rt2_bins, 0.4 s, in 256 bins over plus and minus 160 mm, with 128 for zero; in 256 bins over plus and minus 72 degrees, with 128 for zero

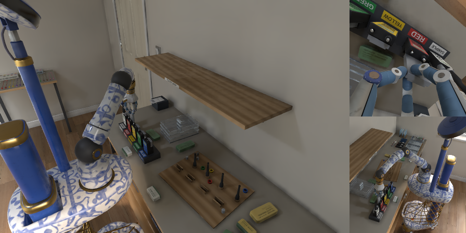R 412 437 196, 0 7 -100, -2 100 7, 9, tips 0 -10 145, 13 7 147, -12 6 147. Base. Camera 14 -806 915, 43 74 -51, 86 -52 -2

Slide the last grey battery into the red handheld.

0 127 128 112 128 128 128 234 128 128 128 128 128 128 128 128 128 128 128 128
